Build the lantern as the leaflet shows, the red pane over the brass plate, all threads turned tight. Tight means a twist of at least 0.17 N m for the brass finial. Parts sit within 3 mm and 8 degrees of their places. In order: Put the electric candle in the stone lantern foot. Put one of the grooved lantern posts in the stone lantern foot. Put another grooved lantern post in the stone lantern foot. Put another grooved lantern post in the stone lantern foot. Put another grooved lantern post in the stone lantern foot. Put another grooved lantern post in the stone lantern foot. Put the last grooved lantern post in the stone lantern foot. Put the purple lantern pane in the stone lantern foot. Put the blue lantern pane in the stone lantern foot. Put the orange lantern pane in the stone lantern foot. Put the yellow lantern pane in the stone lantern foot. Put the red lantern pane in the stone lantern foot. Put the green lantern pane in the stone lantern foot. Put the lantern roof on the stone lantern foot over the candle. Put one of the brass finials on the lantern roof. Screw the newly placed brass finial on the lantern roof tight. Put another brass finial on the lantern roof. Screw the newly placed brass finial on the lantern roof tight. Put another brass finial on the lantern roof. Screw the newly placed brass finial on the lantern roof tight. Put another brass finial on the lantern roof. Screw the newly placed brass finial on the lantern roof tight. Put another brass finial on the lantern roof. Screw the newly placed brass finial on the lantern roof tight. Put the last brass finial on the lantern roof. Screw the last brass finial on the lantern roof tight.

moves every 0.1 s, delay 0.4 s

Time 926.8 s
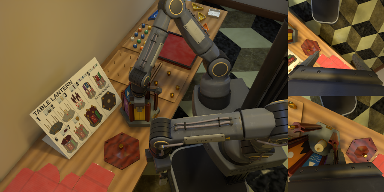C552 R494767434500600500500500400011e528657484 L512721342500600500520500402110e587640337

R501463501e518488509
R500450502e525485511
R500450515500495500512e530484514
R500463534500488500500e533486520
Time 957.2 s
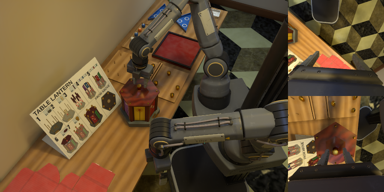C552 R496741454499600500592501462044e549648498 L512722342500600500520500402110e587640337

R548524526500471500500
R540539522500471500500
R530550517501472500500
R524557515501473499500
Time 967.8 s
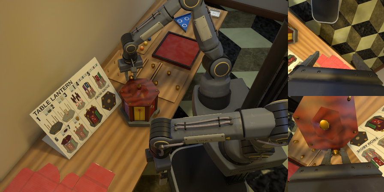C552 R483751470499600500409499458030e545645485 L512721342500600500520500402110e587640337

R501499500501441500500
R501499500500441500500
R501499500500440501500
R501499500500441501500
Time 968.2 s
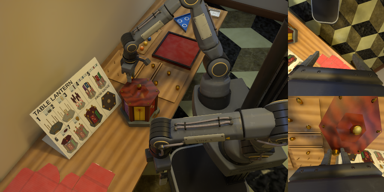C552 R483751470499600499476499403030e545647490 L512721342500600500520500402110e587640337

R502499500500440500500
R502499500501440500500
R501499500501440501500e498507512
R501500500501440501500
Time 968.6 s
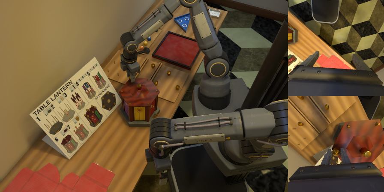C552 R483751470499600499560499420030e545649494 L512721342500600500520500402110e587640337

R501500501501440500500
R501499500501439500500
R501499500500441500500
R501499500500449500500
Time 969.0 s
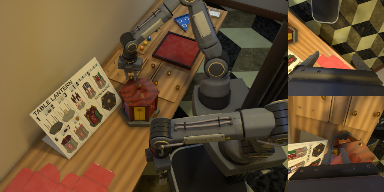C552 R483751470500600499599500485030e544651498 L512721342500600500520500402110e587640337

R501499500500456500470
R501500500500469500500
R501500500500486501500
R501499500500516501500
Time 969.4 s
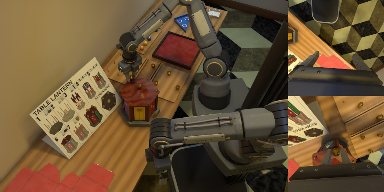C552 R483751470500600500574500568030e544653502 L512721342500600500520500402110e587640337

R501499500500544500500
R501499500500557500500
R501499500500560500500
R501499500500560500500
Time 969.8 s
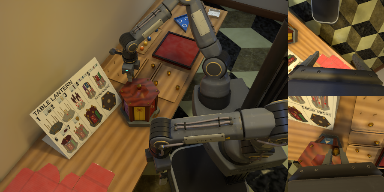C552 R483751470500600500525500597023e543655504 L512721342500600500520500402110e587640337

R501499500500560500500
R501499500500561500500e500497493
R501499500500559500500
R501499500500559500500
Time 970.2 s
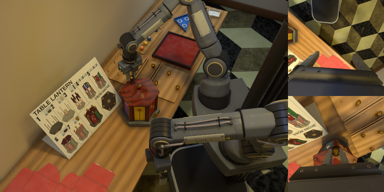C552 R483751470500600500585500553023e544652500 L512721342500600500520500402110e587640337

R501499500500561500500
R501499500500561500500
R501499500500559500500
R501499500500560500500
